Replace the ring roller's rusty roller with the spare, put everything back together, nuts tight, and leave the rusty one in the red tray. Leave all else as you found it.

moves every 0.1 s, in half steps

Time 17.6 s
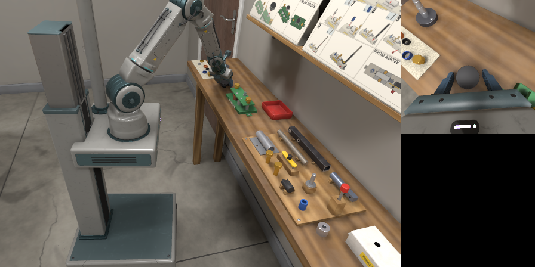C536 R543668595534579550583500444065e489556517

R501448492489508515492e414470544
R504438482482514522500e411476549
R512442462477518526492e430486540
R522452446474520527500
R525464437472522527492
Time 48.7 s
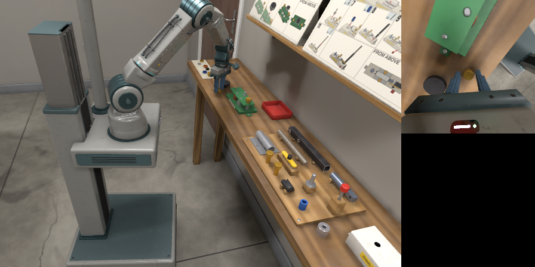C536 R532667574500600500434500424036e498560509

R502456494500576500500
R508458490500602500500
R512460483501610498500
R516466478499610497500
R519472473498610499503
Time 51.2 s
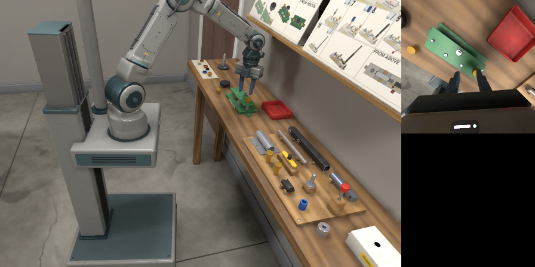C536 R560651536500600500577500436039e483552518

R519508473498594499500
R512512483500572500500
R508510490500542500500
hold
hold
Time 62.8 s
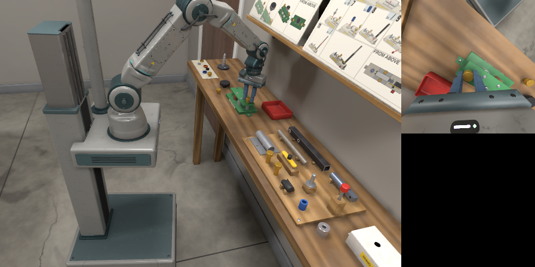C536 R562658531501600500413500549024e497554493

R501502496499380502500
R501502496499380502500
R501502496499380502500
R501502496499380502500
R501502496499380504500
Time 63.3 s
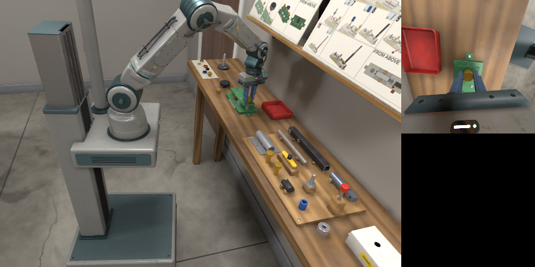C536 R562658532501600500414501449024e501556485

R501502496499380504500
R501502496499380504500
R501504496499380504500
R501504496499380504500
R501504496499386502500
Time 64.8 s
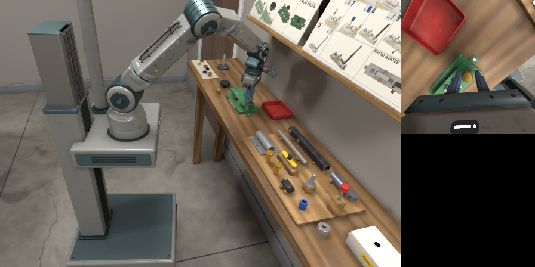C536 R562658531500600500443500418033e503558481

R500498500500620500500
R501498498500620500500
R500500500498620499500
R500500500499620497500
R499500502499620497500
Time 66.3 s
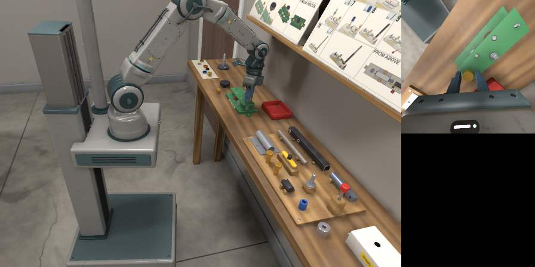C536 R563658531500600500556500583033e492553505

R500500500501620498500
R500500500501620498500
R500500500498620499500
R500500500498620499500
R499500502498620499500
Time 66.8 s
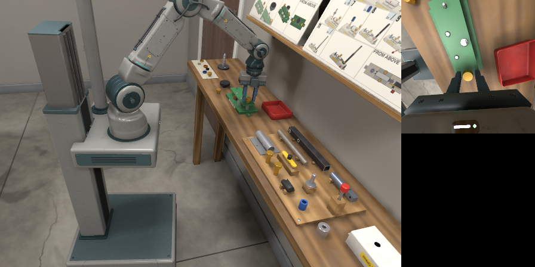C536 R563658531500600500600500493033e489554513

R500500500501620498500
R500498500501620498500
R500500500498620499500
R499500502498612499500
R500500500500572500500
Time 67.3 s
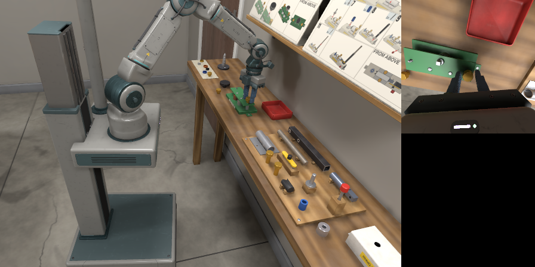C536 R563658531500600500554500416033e486556521

R499498497500530500500
hold
R500500500500500500481
hold
hold
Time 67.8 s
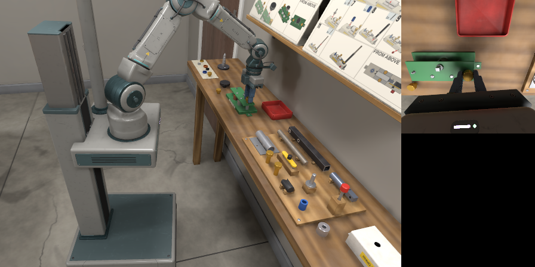C536 R562658531500600500533500406024e486556522

hold
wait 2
R500500500500454500500
R501500498500406500500
R501500498500380500500
R501500498500380500500
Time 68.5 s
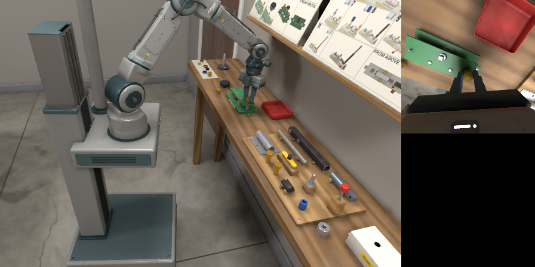C536 R562658531500600500575500434024e487555518

R501500498502380501500
R501500498502380501500
R501500498501380503500
R501500498501380503500
R501502498499380502500e517498461
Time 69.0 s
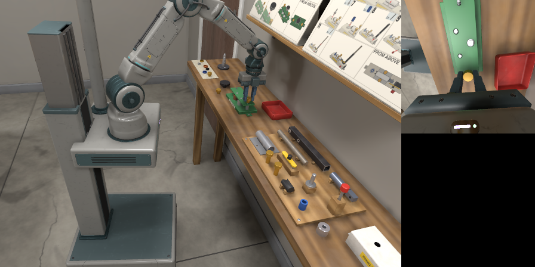C536 R562658531501600500595499532024e490553510

R501502498499380502500
R501502498501380503500
R501502498499380502500
R501502498499380502500
R501502496499380502500
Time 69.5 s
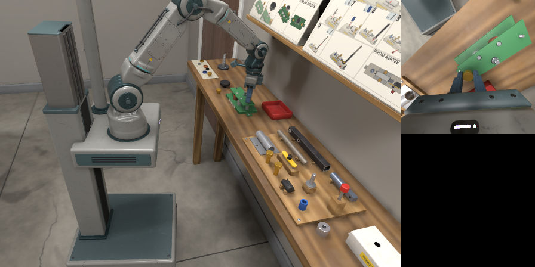C536 R562658531501600500520499598024e493553501

R501502496499380502500
R501502496499380502500
R501502496499378502500
R501502496499378502500
R501502496499380502500
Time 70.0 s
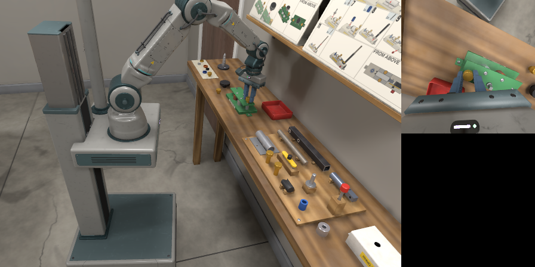C536 R562657532501600501425500566024e496554494

R501502496499380502500
R501502496499380502500
R501502496499380502500
R501502496499380502500
R501502496499380502500
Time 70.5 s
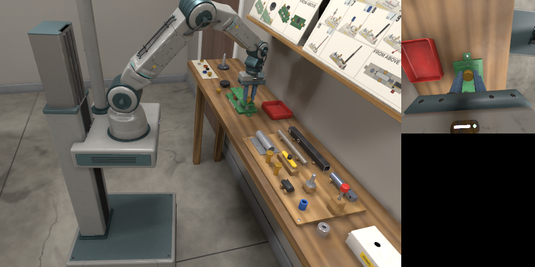C536 R562657532501600501405501468024e500556486

R501502496499380502500
R501502496499380502500
R502502494499380502500
R502502494497380501500
R502504494497380501500
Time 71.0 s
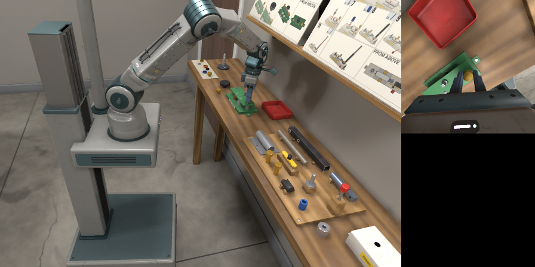C536 R562657532501600501480501402024e504560478

R502504494497386503500
R502504494497424501500
R502504494497468501510
R502504494497496501509
R501502496497512501500
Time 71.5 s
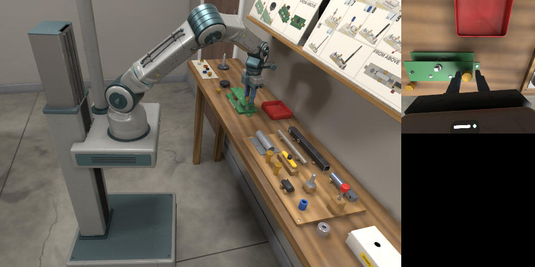C536 R563658531500600500534500406033e507563474

R499500502500550500500
R499500502501592498500e489484522
R500500500499616497500
R499500502499620497500
R499498502498620499500
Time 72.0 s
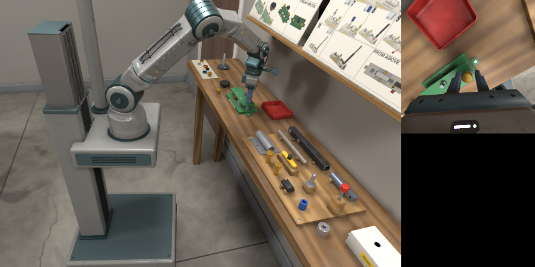C536 R563658531500600500462500408033e504559479

R499498502500620500500
R500498500501620498500
R498500499499620497500
R498500499498620499500
R500500500500620500500
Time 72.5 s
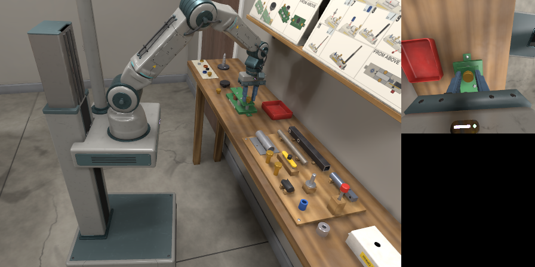C536 R562658531500600500401500487033e500556488

R500498500501620498500
R500500500499620497500
R500500500498620499500
R500500500500620500500
R500498500500620500500
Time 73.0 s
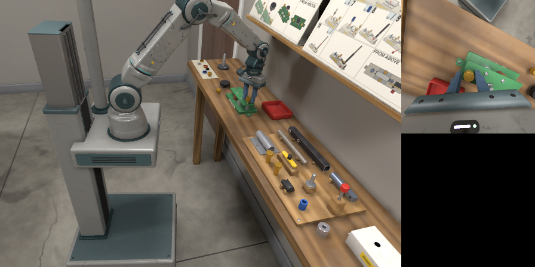C536 R563658531500600500439500579033e496554496

R500500500500620500500
R500500500498620499500
R500500500498620499500
R497498501499620497500
R500500500499620497500
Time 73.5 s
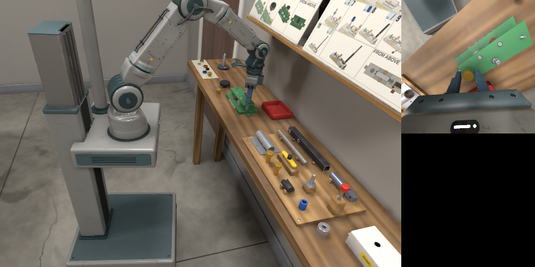C536 R563658531500600500538500593033e493553504

R500500500501618498500
R500500500500618500500
R500500500500620500500
R500500500498620499500
R500500500498620499500
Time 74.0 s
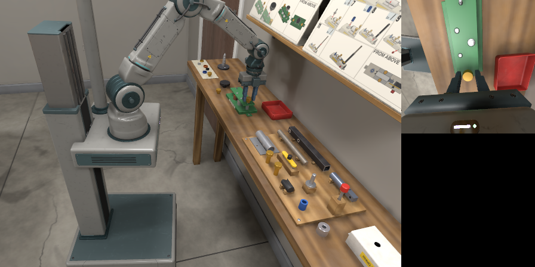C536 R563658531500600500599500514033e490554511

R500500500498620499500
R500500500501620498500
R500500500501620498500
R500498500498620499500
R499500502498612499500
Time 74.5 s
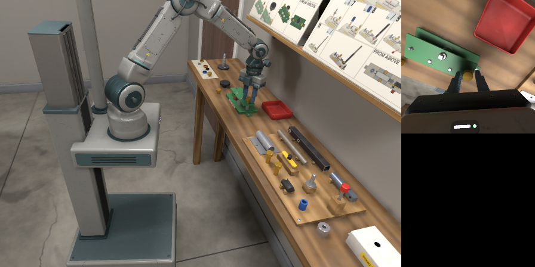C536 R563658531500600500562500421033e487555519

R499500502498574499500
hold
hold
R501500498500500500481
hold
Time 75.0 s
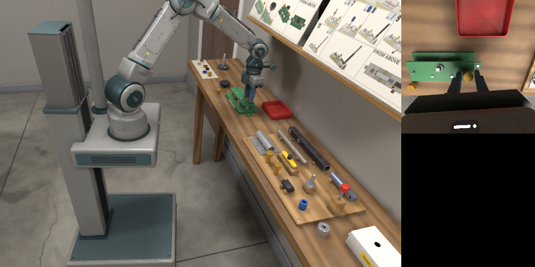C536 R563658531500600500533500406024e485556522

hold
hold
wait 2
R500500500500454500500
R500500500502408501500
R501500498502382501500
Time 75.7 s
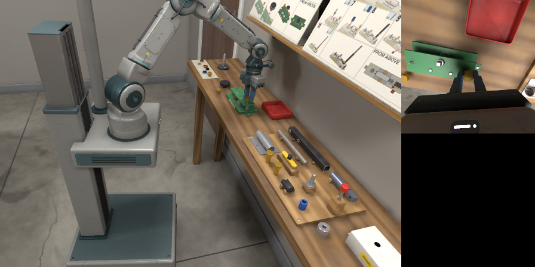C536 R563658531500600500559500420024e486555520

R501500498502382501500
R501500498501382503500
R501500498501382503500
R501500498501382503500
R501500498501382503500
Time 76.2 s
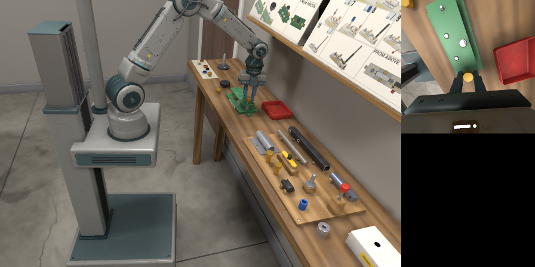C536 R562658531501600500600499509024e489553512

R501500498501382503500
R501500498501380503500
R501500496499380502500
R501500496499382502500e516502463
R501500496499382502500
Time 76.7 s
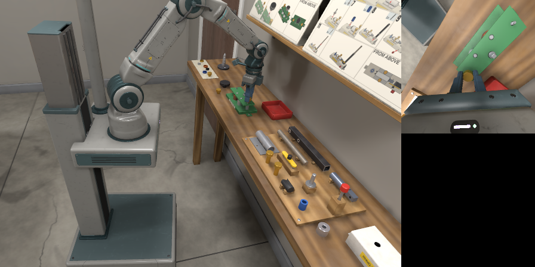C536 R562657531501600500543499590024e492553504

R501500496499382502500
R501500496499382502500
R503500497499382502500
R503500497499382502500
R503500497499382502500
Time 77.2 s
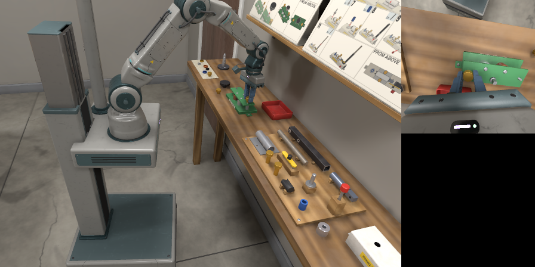C536 R562657531501600500445500583024e495553496

R503500497499382502500
R503500497499380502500
R503500497499380502500
R501500496499382502500
R501500496499382502500
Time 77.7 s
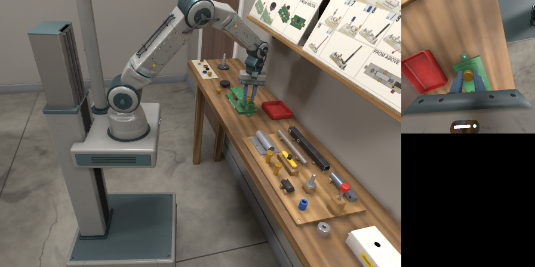C536 R562657531501600500400501495024e499555489

R501500496499382502500
R501500496499382502500
R501500496499382504500
R501500496499382504500
R501500496499382504500e526522460
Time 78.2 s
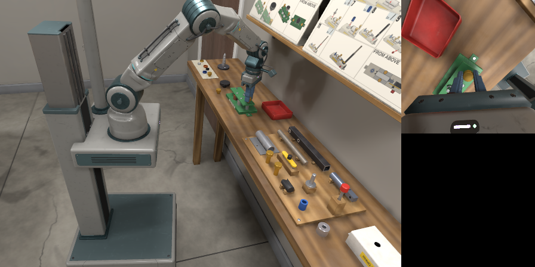C536 R562657532501600500453501412024e503558481

R501500496499382502500
R501500496499382502500
R501502496499382504500
R502500494499388504500
R502496494499426502500
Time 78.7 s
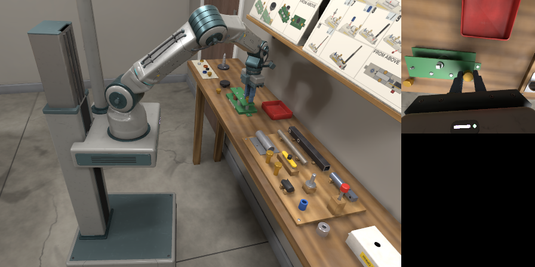C536 R562657532500600500550500413024e508564472

R501492496
R501490496498496499500
R501492496
hold
hold
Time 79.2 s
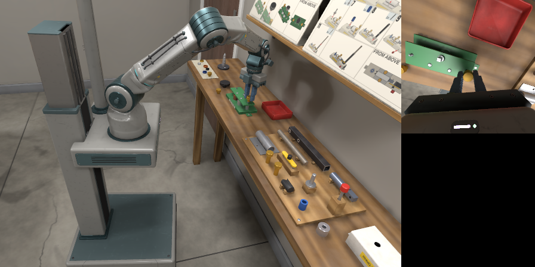C536 R563655531500600500561500421024e508564471

hold
R499500502
R498498499500502500500
R490490491500510500500
R480482477500522500500
R463488452500538500500
